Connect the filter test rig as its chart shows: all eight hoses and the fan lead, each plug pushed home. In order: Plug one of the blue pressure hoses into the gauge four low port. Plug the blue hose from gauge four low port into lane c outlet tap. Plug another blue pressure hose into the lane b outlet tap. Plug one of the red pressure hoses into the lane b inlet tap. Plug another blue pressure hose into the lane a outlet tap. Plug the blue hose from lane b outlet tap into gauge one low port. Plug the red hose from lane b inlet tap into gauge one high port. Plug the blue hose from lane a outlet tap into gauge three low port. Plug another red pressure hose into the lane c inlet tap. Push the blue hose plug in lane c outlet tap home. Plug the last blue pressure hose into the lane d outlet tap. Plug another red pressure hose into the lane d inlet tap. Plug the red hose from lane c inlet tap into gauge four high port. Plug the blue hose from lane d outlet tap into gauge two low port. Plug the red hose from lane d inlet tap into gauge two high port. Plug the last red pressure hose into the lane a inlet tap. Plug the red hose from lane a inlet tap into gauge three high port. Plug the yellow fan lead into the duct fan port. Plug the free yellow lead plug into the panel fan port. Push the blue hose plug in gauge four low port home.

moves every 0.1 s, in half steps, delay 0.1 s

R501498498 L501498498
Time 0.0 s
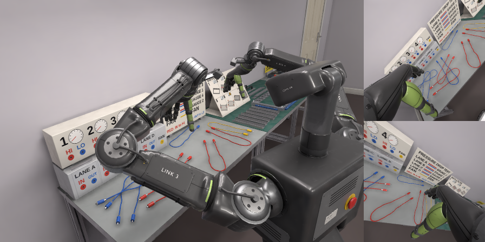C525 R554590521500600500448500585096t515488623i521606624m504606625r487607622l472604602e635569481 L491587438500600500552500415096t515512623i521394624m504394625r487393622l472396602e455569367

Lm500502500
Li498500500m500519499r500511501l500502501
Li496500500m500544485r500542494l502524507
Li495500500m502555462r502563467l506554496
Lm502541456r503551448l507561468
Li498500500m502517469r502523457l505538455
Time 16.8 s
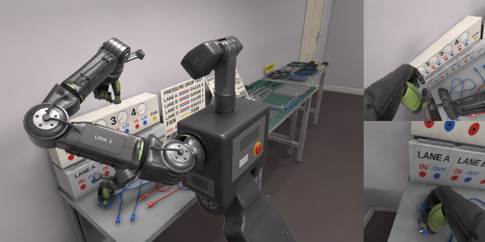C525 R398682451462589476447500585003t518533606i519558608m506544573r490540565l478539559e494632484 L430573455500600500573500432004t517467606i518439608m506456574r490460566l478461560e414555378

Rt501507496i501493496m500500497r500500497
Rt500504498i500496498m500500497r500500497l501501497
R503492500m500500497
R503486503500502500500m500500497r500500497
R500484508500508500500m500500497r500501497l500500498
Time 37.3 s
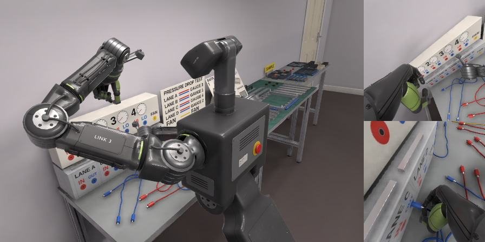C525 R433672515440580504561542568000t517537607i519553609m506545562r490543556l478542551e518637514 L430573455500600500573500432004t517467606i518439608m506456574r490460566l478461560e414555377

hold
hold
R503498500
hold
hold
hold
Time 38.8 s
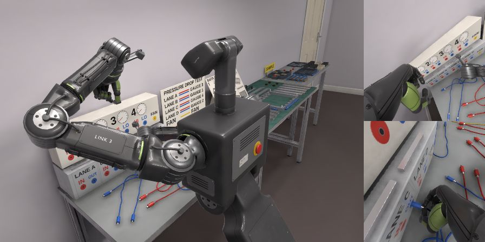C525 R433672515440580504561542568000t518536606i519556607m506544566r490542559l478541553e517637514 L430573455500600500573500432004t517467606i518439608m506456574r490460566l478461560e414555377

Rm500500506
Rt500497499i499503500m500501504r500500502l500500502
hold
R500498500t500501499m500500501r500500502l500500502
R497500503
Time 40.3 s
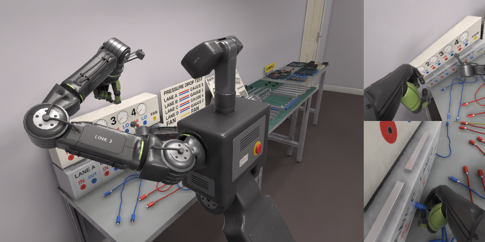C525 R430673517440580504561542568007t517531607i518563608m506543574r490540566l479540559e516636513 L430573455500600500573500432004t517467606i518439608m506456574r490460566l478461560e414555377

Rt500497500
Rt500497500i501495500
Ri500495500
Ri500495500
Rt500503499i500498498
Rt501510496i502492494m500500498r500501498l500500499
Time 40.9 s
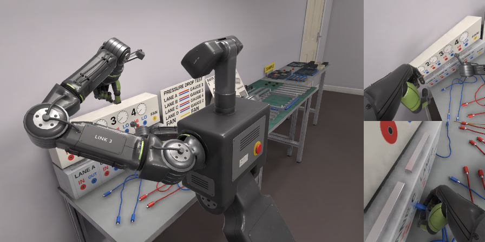C525 R431673518440580504561542567007t517528607i518556609m506543574r490540566l479540559e516636513 L430573455500600500573500432004t517467606i518439608m506456574r490460566l478461560e414555377

Rt502518492i503485489m500500497r500500497l500500497
Rt503521489i505481486m500500497r500500497l501500497
Rt502519489i504481486m500500497r500500497
Rt502520488i504478485m500500497r500500497l501501498
Rt502520489m500500497r500500497l500500498
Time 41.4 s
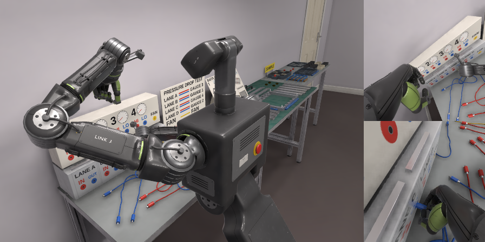C525 R430673518440580504561542567001t518534605i519556607m506543570r490540562l479540556e516636513 L430573455500600500573500432004t517467606i518439608m506456574r490460566l478461560e414555377

Ri505478485m500500497r500500497l500500498
R504498499i505478484m500500497r500501497l500500498
R507498496
R510498493m500500497r500501498l500501498
R513498490
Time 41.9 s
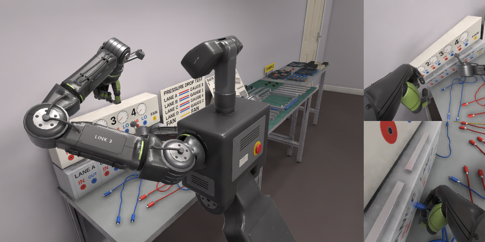C525 R430673517440580504561542568001t518534606i518556608m507544566r490541558l479540553e516636513 L430573455500600500573499432004t517467606i518439608m506456574r490460566l478461560e414555377

R517498486
R519498485t502520487m500501499r499501499l500501499
R520498484
R519498488
R517500486
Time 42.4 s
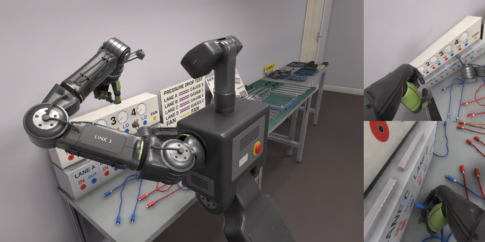C525 R434672514440580504561542568001t518534606i518556608m507544563r490542556l478542551e518638513 L430572454500600500573500432004t517467606i518439608m506456574r490460566l478461560e414555377

R519500485
R516498488
R509498495
hold
hold
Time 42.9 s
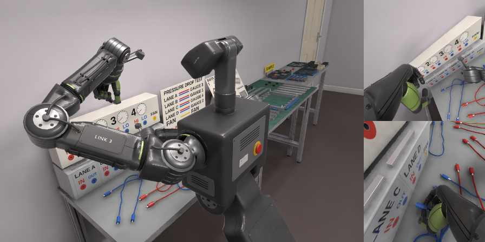C525 R437673512440580504561542568001t518534606i518557608m507544563r490542556l478542551e520639513 L430573455500600500573500432004t517467606i518439608m506456574r490460566l478461560e414555377

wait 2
R503496497
R507488485499496501500
R515480469499488501500e508498509
R522478460499470501500e521496519
R527478453497454503500e533498524
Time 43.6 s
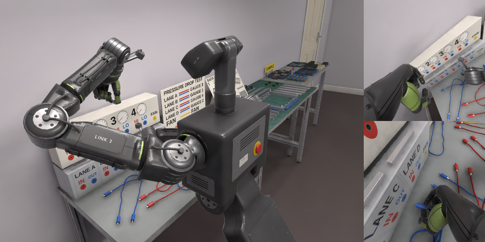C525 R439670507440580499556543571001t518534606i518557608m507544563r490542556l478542551e522639515 L430573455500600500573500432004t517467606i518439608m506456574r490460566l478461560e414555377

R525482451494446503500e539500527
R525486454494444503500e539496527
R524490455494442503500e539494527
R524492455493442501500e538492525
R525494457493442501500e533490524
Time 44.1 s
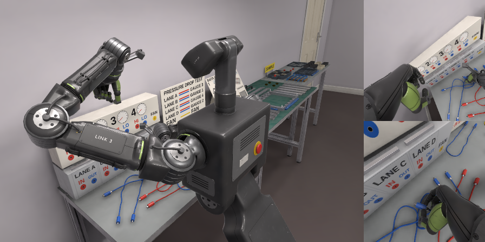C525 R446667493448578466513547587001t518534606i518557608m507544563r490542556l478542551e532638522 L430573455500600500573500432004t517467606i518439608m506456574r490460566l478461560e414555377

R525492460493442501500
R527494461494442500500
R525494460494442500500
R527496458494442500500
R529496458496442498500
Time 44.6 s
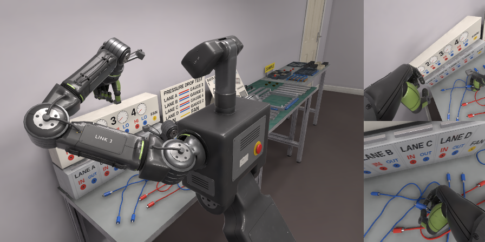C525 R453666480475575439466552578001t518534606i518557608m507544563r490542556l478542551e538635526 L430573455500600500573500432004t517467606i518439608m506456574r490460566l478461560e414555377

R534498460496442496500
R538498459496444496500
R546498459494448497500
R555498462497454497500e510490510
R566498473499472499500e528492512
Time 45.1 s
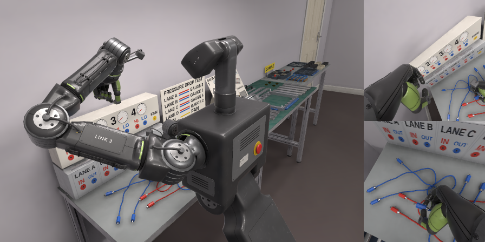C525 R465666469512573432434557550001t518534606i518557608m507544563r490542556l478542551e540633529 L430573455500600500573500432004t517467606i518439608m506456574r490460566l478461560e414555377

R565498490500492500500
R535500522500514500500
R497502549501532501500
R477504555503546503500
R473504547503554503500
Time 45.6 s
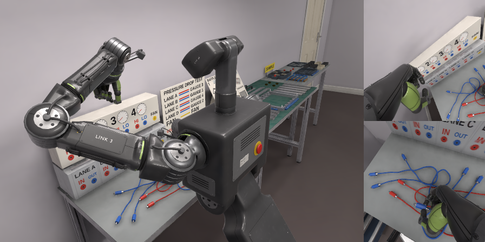C525 R473666474506573432438556555001t518534606i518557608m507544563r490542556l478542551e550633531 L430573455500600500573500432004t517467606i518439608m506456574r490460566l478461560e414555377

R472502540503556503500
R472502537506558503500
R472502535507558502500
R472502535507558502500
R469504535507558502500e468514484
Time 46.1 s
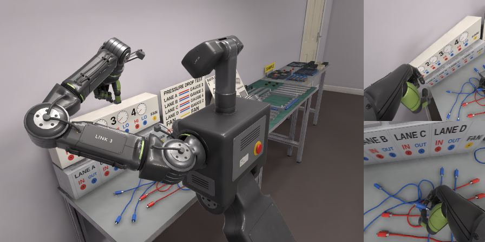C525 R463667485469576443474552582001t518534606i518557608m507544563r490542556l478542551e548637528 L430573455500600500573500432004t517467606i518439608m506456574r490460566l478461560e414555377

R468504536506558500500e461514482
R467504534506558500500e454516478
R465506536506558500500e450516473
R464504537506556497500e444512470
R462504539506556497500e440506469
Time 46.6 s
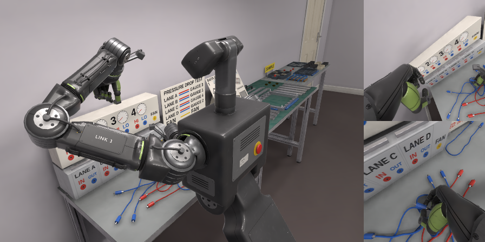C525 R453669496445578471521547586001t518534606i518557608m507544563r490542556l478542551e536641521 L430573455500600500573500432004t517467606i518439608m506456574r490460566l478461560e414555377

R459506539506554497500e440502469
R456508541506550497500t501519488m500501499r500501499e440498469
R454510544503540497500e446492474
R455510545501530499500
R465506536503516500500
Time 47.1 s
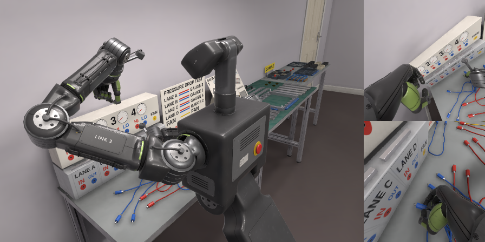C525 R440672509440580500558543569002t517534606i518557608m506545562r490543556l478542551e521640513 L430573455500600500573500432004t517467606i518439608m506456574r490460566l478461560e414555377

R478504523
R490500512
hold
hold
hold
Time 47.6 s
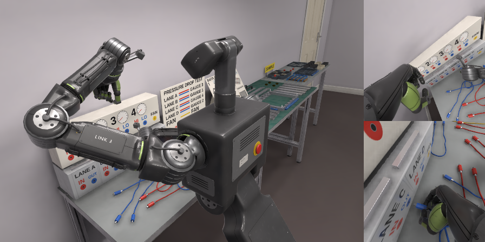C525 R435673514440580504561542567002t516534606i518557608m506545562r490543556l478542551e518639513 L430573455500600500573500432004t517467606i518439608m506456574r490460566l478461560e414555377

hold
hold
R515488486
R525478468500498500500
R527474453503484497500
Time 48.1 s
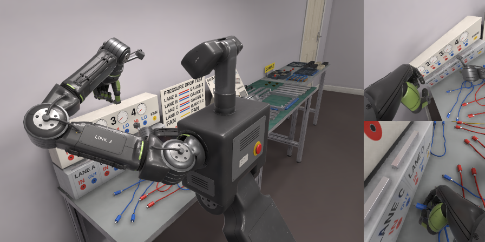C525 R437671511440580504561542567002t516534606i518557608m506545562r490543556l478542551e519639513 L430573455500600500573500432004t517467606i518439608m506456574r490460566l478461560e414555377

R521474441507468496500e504494507
R513480438509454495500e501488513
R503488442511448495500e498486513
R494494448511446495500
R490496449513444496500
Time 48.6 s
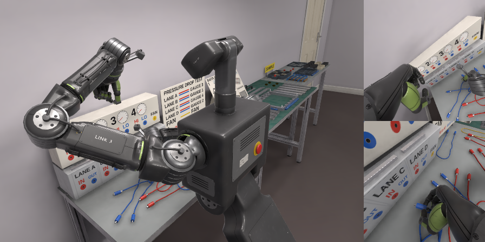C525 R440667495445583489534533588002t516534606i518557608m506545562r490543556l478542551e519637515 L430573455500600500573500432004t517467606i518439608m506456574r490460566l478461560e414555377

R487498449514444498500t504521486i505477483
R486500450514444500500
R483502450513444502500e493482510
R482504451513444502500e493480510
R477504453513446505500e491484505
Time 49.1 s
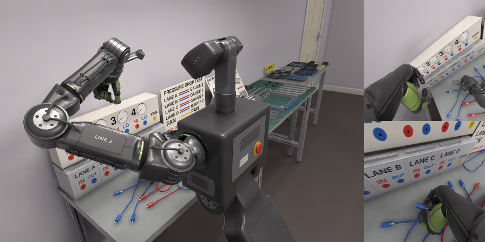C525 R436668481457587474484521596002t517534606i519557608m506545562r490543556l478542551e517633517 L430573455500600500573500432004t517467606i518439608m506456574r490460566l478461560e414555377

R476508451511446506500e491488503
R474510450513446507500e490488501
R473510448511446509500e487490498
R469512447510448510500e485492495
R465518445508450509500e481494488
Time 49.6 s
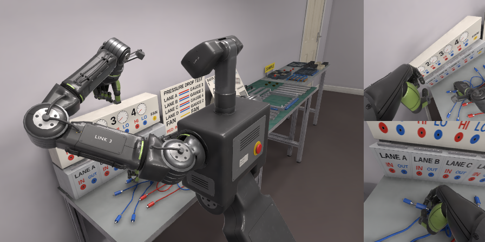C525 R429671467469588465437508577002t517534606i519557608m506545562r490543556l478542551e514630517 L430573455500600500573500432004t517467606i518439608m506456574r490460566l478461560e414555377

R462522442507456510500e475496480
R461526441505462509500
R459530439503478506500
R459530445
R470526460
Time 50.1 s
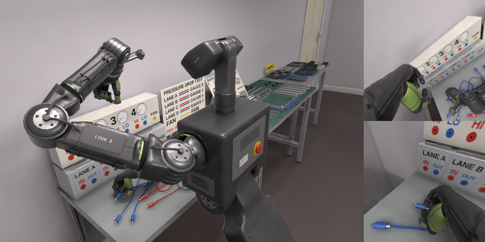C525 R418679450476589460415501553002t517534606i519557608m506545562r490543556l478542551e505631506 L430573455500600500573500432004t517467606i518439608m506456574r490460566l478461560e414555377

R482516475
R492506488
R500502497t503521487i505477484
Rt502516491i503484489m500499503r500499502l500499501
Rt501504497i500498496m500499506r500498506l501499503
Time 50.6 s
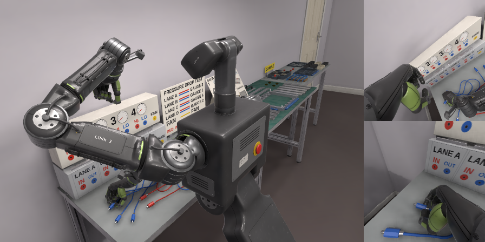C525 R414683446475588460416500554002t517534606i519557609m506545562r490543556l478542551e504633502 L430573455500600500573500432004t517467606i518439608m506456574r490460566l478461560e414555378

Rt501495501i499508499m500498508r500497507l501498507
Rt501492500i499510499m500500506r500499508l501498506
Rt500492501i499509500m500500502r500500506
Rt500496500i500504500m500500504r500501505l500500502
Rt499500500l500500502
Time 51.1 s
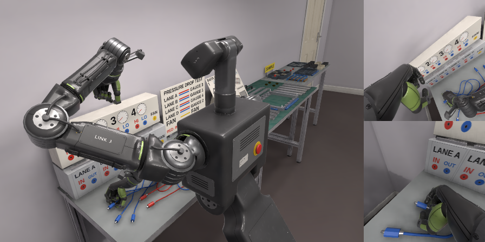C525 R414683446475588460416500554014t517527607i517568608m507544571r490540566l479539558e504633502 L430573455500600500573500432004t517467606i518439608m506456574r490460566l478461560e414555377

R501494499t500501500i500499500r500500502e496492501
R501482499i500499500e494486506
R504468502t500505500i500495500r500500499
R515456516
R528448529i500495500
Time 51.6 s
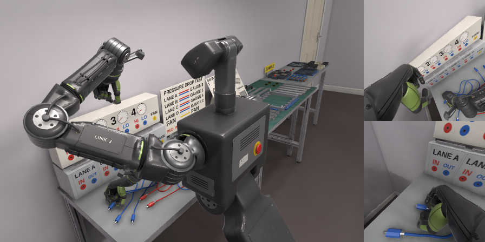C525 R414678446475588460416500554010t517529607i518565608m507544574r490540567l478539560e503630505 L430573455500600500573500432004t517467606i518439608m506456574r490460566l478461560e414555377

R533452535r500500499
R530462532t500501500e519478540
R521478519t500499499i500498499l500500499
R508492506t501505497i501492497m500500498r500500497l501500498
Rt500501499i500498499m499500500r500500499l501500500
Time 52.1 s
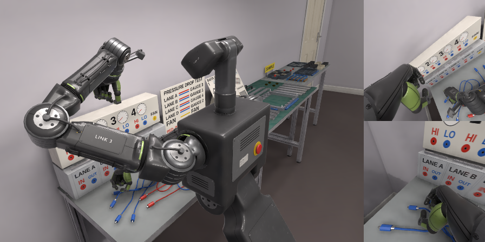C525 R421669453475588460416500554005t517532606i518561607m507543574r490540566l478539559e507626513 L430573455500600500573500432004t517467606i518439608m506456574r490460566l478461560e414555377

Rt501506498i501495498m500500498r500500498l500500499
Rt500498502i499504502m500500501r500500501l500500501
Rm500500501
R504496502500498500500
R508482512503490500500
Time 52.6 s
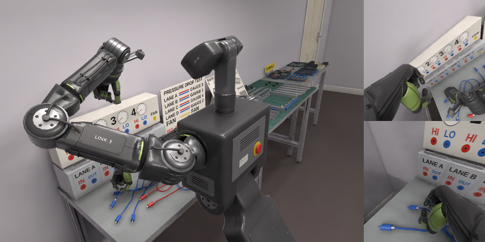C525 R420669453475588460416501554003t518534606i518560608m506543574r490540566l479539559e507626513 L430573455500600500573500432004t517467606i518439608m506456574r490460566l478461560e414555377

R515468527506482497500i500501500
R527464552511468495500
R536470570514456495500
R543478580516454496500e551434565
R546484586516454496500e551434557
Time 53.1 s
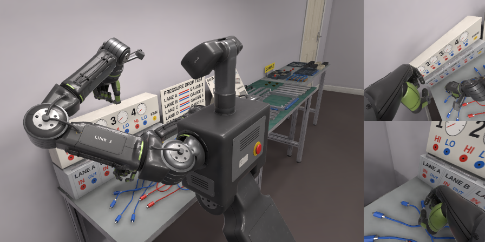C525 R427662466489593464404500529004t517533607i518561608m506543574r490540566l479539559e516612527 L430573455500600500573500432004t517467606i518439608m506456574r490460566l478461560e414555377

R547490588516456496500e554442548
R547494588516456499500
R547496590517458500500
R550500593516460502500
R551506595513464502500
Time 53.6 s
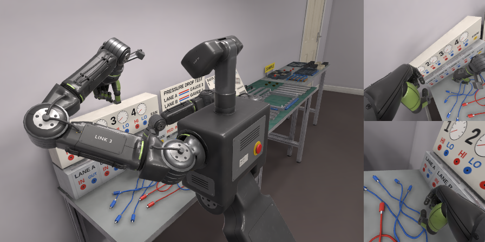C525 R439660491503597477401500489004t517533607i518561608m506543574r490540566l479539559e531601538 L430573455500600500573500432004t517467606i518439608m506456574r490460566l478461560e414555377

R551510595511468503500
R553518596508476500500
R553528596506484500500
R547542585e542522504
R539552568e531520501
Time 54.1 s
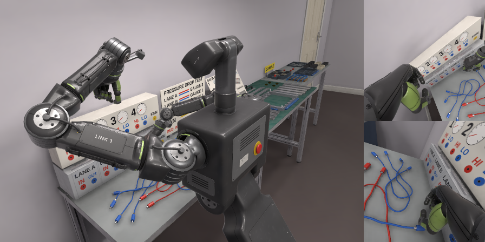C525 R453666517505599485406500467004t517533607i518561608m506543574r490540566l479539559e546605542 L430573455500600500573500432004t517467606i518439608m506456574r490460566l478461560e414555377

R524548540
R511538517
R504520504
R501506499
hold
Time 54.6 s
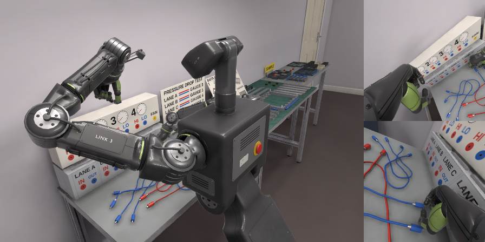C525 R457676525506599485406500467004t517533607i518561608m506543574r490540566l479539559e548609541 L430573455500600500573500432004t517467606i518439608m506456574r490460566l478461560e414555377

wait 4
R500498497
hold
hold
hold
R502502493t500493501i499506500
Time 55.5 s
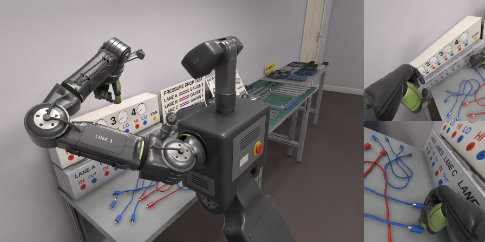C525 R457676525506599485406500467004t517533607i518561608m506543574r490540566l479539559e548609541 L430573455500600500573500432004t517467606i518439608m506456574r490460566l478461560e414555377

R503508486
R505510482t500495500
R503510486t500499499
R499514493
R492516497
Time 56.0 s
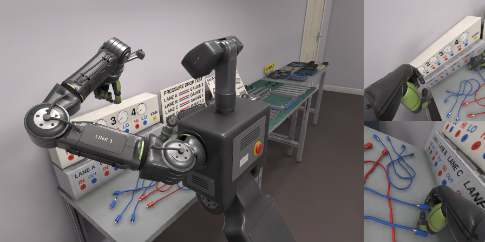C525 R458680522506599485406500467013t518527607i517567608m506543574r490540566l479539559e548611541 L430573455500600500573500432004t517467606i518439608m506456574r490460566l478461560e414555377

R490514501
R493510501
hold
hold
R501498499t500505500i501495500
hold
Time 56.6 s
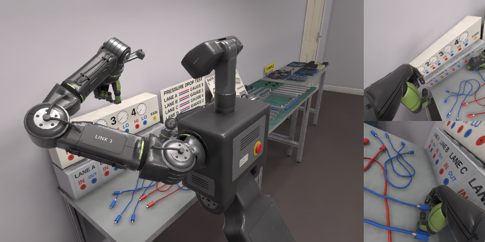C525 R456682522506599485406500467013t518527606i517567608m506543574r490540566l479539559e546613540 L430573455500600500573500432004t517467606i518439608m506456574r490460566l478461560e414555377

Ri501495500
Rt500502500i500495500
Ri500495500
Rt500502500i500495500
Rt500500499i500498499
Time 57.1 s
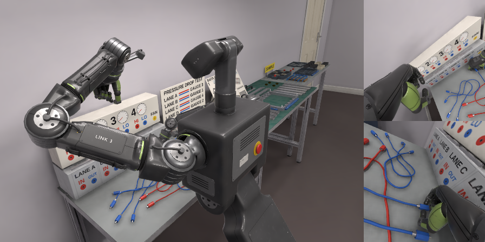C525 R456682522506599485406500467005t517532607i518560608m506543574r490540566l479539559e546613540 L430573455500600500573500432004t517467606i518439608m506456574r490460566l478461560e414555377

Rt501506497i502494496m500500498r500500498l500500498
Rt501510494i502490493m500500497r500500497l501500497
Rt501511495m500500497
Rt501512495i502489495m500500497r500500497l501501497
Rm500500497r500500497
